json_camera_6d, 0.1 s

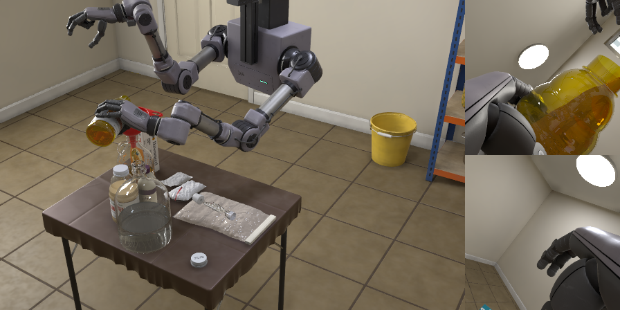R -503 -391 1902, -61 75 26, -76 -44 -48, 63, tips 15 8 125, 24 86 125, 5 86 125, -11 40 66, -27 38 59. L -385 -110 1769, -89 26 36, 41 80 44, 80, tips 16 7 124, 24 -90 126, 5 -87 128, -14 -88 122, -37 -88 109. Base. Camera 1146, -1 -87 -50
{"right": {"position": [-0.503, -0.391, 1.902], "rotation": [0.250, 0.485, -0.838, -0.755, -0.444, -0.482], "gripper": 0.063, "thumb": [0.015, 0.008, 0.125], "index": [0.024, 0.086, 0.125], "middle": [0.005, 0.086, 0.125], "ring": [-0.011, 0.040, 0.066], "little": [-0.027, 0.038, 0.059]}, "left": {"position": [-0.385, -0.110, 1.769], "rotation": [0.178, -0.541, 0.822, 0.410, 0.800, 0.438], "gripper": 0.080, "thumb": [0.016, 0.007, 0.124], "index": [0.024, -0.090, 0.126], "middle": [0.005, -0.087, 0.128], "ring": [-0.014, -0.088, 0.122], "little": [-0.037, -0.088, 0.109]}, "base": [0.000, 0.000, 0.000]}

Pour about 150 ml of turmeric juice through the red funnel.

{"right": {"position": [-0.503, -0.390, 1.901], "rotation": [0.250, 0.485, -0.838, -0.755, -0.444, -0.482], "gripper": 0.063, "thumb": [0.015, 0.008, 0.125], "index": [0.024, 0.086, 0.125], "middle": [0.005, 0.085, 0.125], "ring": [-0.011, 0.040, 0.066], "little": [-0.027, 0.038, 0.059]}, "left": {"position": [-0.385, -0.106, 1.771], "rotation": [0.173, -0.625, 0.761, 0.441, 0.740, 0.507], "gripper": 0.065, "thumb": [0.016, -0.035, 0.126], "index": [0.023, -0.074, 0.127], "middle": [0.005, -0.064, 0.122], "ring": [-0.014, -0.084, 0.122], "little": [-0.037, -0.088, 0.110]}, "base": [0.000, 0.000, 0.000]}
